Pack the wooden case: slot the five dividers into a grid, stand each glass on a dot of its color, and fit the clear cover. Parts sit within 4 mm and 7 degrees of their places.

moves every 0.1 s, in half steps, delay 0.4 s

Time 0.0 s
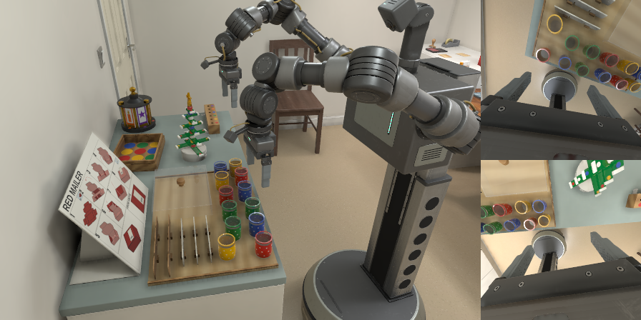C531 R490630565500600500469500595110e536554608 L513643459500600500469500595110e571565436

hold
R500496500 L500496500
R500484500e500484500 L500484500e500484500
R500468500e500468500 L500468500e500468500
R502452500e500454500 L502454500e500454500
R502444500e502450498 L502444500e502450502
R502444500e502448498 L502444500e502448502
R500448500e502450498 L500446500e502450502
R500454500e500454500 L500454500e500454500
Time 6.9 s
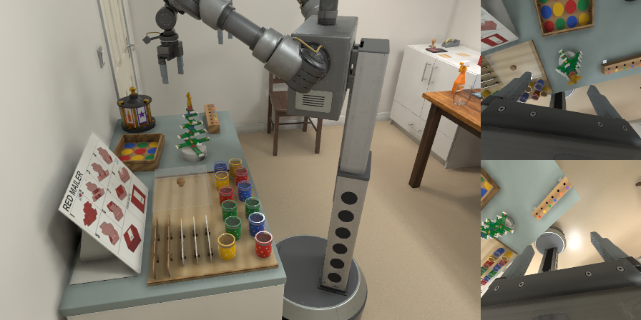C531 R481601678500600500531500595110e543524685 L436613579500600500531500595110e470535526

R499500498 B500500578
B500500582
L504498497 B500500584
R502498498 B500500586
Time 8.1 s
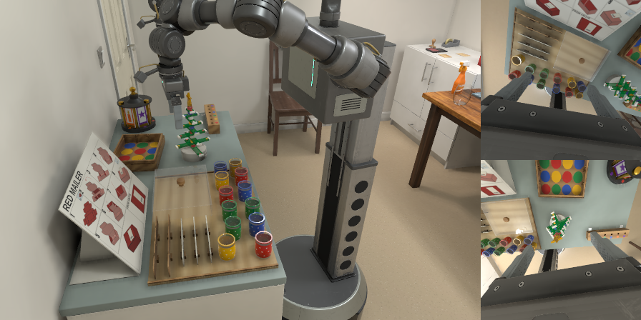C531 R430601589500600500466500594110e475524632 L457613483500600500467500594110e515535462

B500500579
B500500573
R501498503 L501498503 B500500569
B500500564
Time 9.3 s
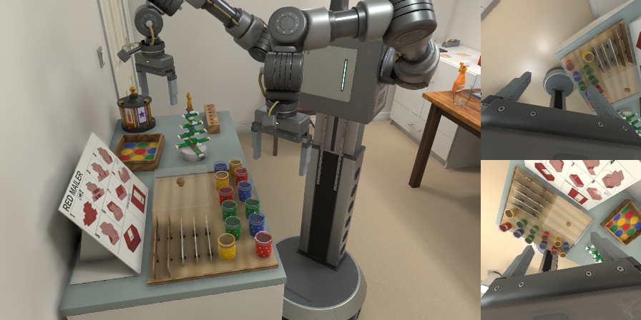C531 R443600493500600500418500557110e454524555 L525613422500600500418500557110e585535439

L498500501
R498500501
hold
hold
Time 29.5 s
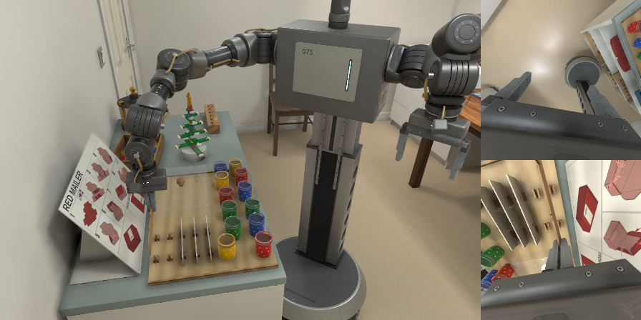C531 R433675461500600500402500483002e450585516 L609618427500600500426500567110e668537437

hold
hold
L503500499
hold
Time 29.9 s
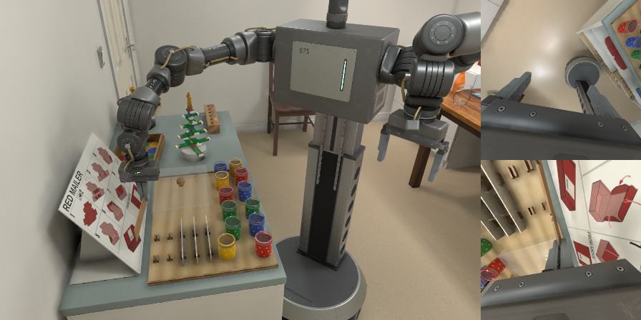C531 R425675474501600500400501492002e447585527 L597618426500600500431500573110e658536431

hold
hold
hold
R502498501
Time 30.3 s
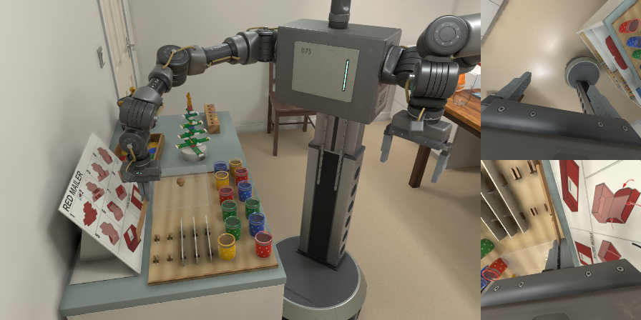C531 R427675472500600501400500491002e447585526 L599618426500600500431499572110e659537431

R500498513
R494498531
R489496562
R486496588
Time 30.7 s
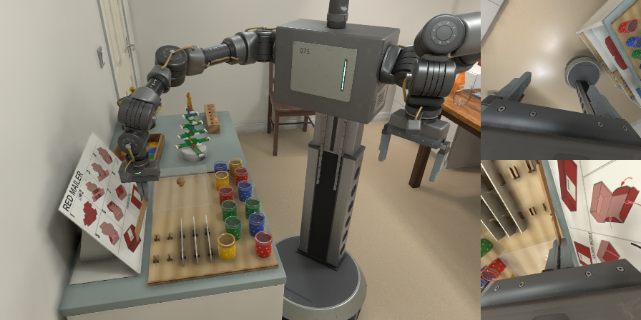C531 R426675473500600500400500491002e447585526 L598618426500600500431500572110e659537431

R484494608
R486492618498502499500
R486492618
R485492619e466486620
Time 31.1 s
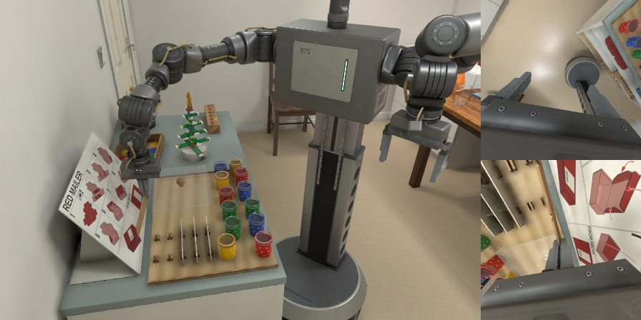C531 R425675478500600501400500491002e442584533 L599618426500600500431500572110e659537431

R481494617
R481494617
R480494617
R478494616
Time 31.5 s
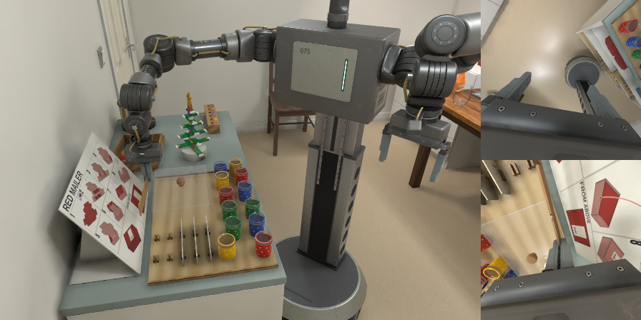C531 R422673500500600499400500492002e432582557 L599618426500600500431500572110e659537431

R474494618498502499500
R472496617
R470496613
R467498614
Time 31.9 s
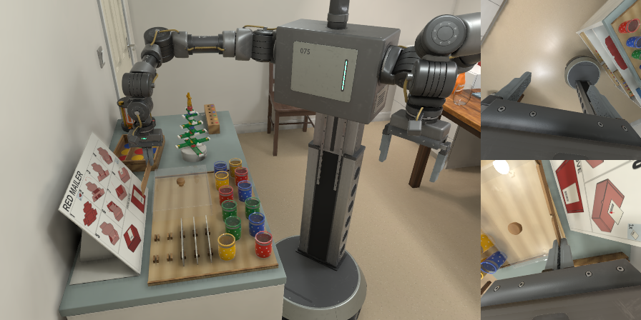C531 R418672524500600499400500492002e428580580 L599618426500600500431500572110e659537431

R465498613
R464498612
R461498613
R460498610500502500500
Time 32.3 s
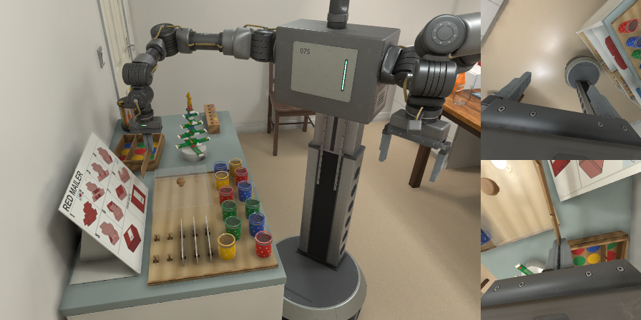C531 R413671547500600498400500493002e430581602 L599618426500600500431500572110e659537431

R460500610
R459502612
R460508610500500500500
R460518606
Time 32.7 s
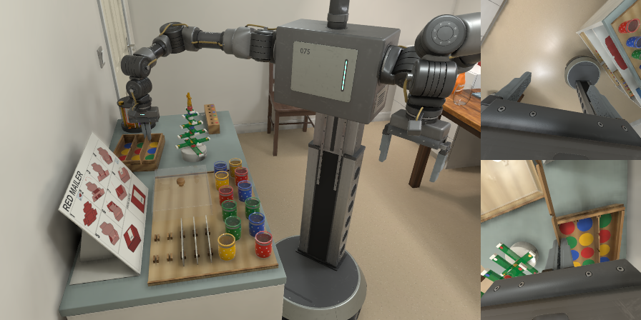C531 R405671569501600498400500493002e435583619 L599618426500600500431500572110e659537431

R467544585
R478566556
R488566530
R495546509499500502500
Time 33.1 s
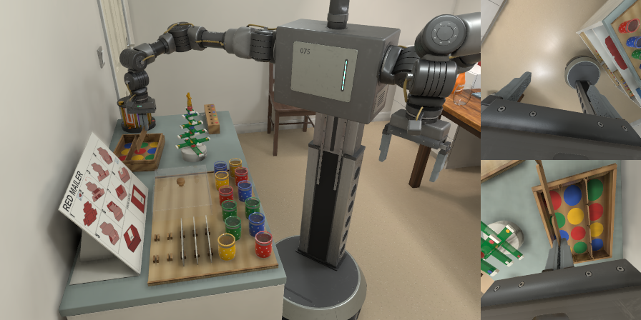C531 R397671591501600498400501494002e440585630 L599618426500600500431500572110e659537431

R500522500
hold
hold
hold
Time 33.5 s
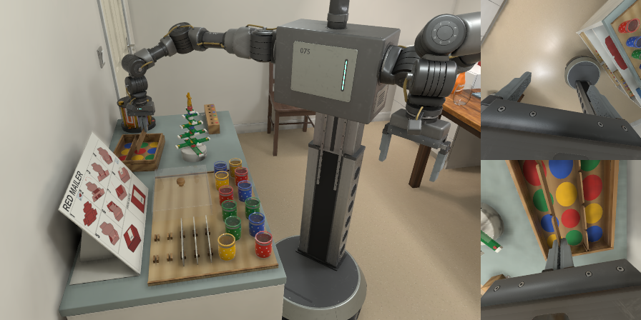C531 R392682604501600498400501494002e441586631 L599618426500600500431500572110e659537431

hold
hold
R501500498
R501504498
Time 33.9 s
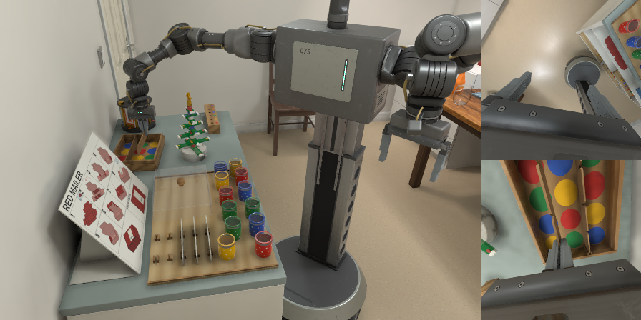C531 R393685605500600497400500494002e441587631 L599618426500600500431500572110e659537431

R501508498
R499512497
R499512497
R500510500
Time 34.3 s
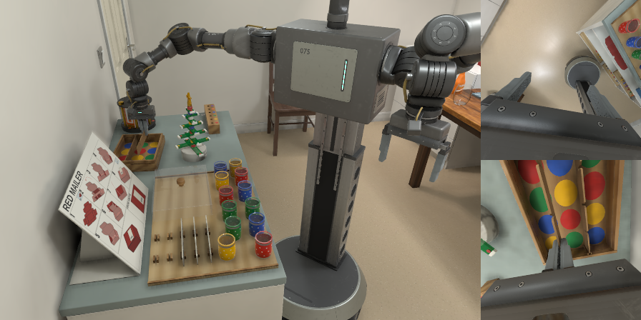C531 R392685604500600497400500494002e441587631 L598618426500600500431500572110e659537431

R500510500
R499508502
R500508504502500501500
hold
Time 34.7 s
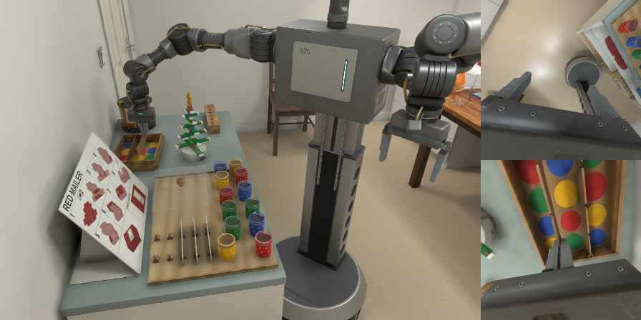C531 R392687604501600497400500494002e440587630 L599618426500600500431500572110e659537431

R501504503504500500500
R500506500504500500500
R500508500504500500500
R501510498
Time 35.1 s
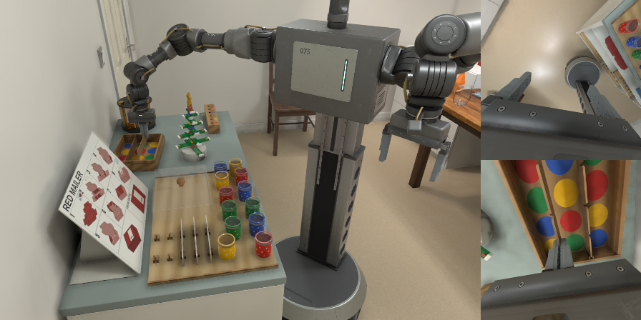C531 R392689604500600497400500494002e440587629 L599618426500600500431500572110e659537431

R501510498
R501512498
R500512500
R500512500
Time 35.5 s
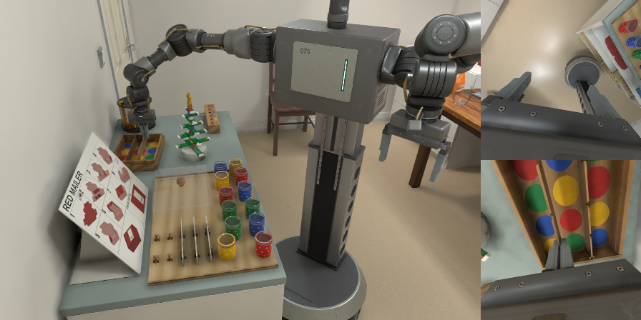C531 R392690605500600500400500494002e439588628 L599618426500600500431500572110e659537431

R500510500
R500510500
R500510500
R500510500
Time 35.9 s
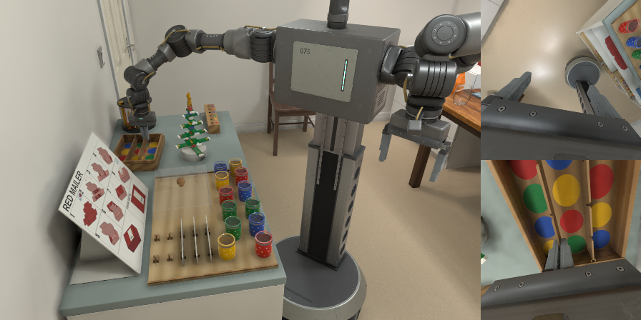C531 R392692604500600500400500494002e438588626 L599618426500600500431500572110e659537431

R502510501
R500510500
R500512500
R500512500
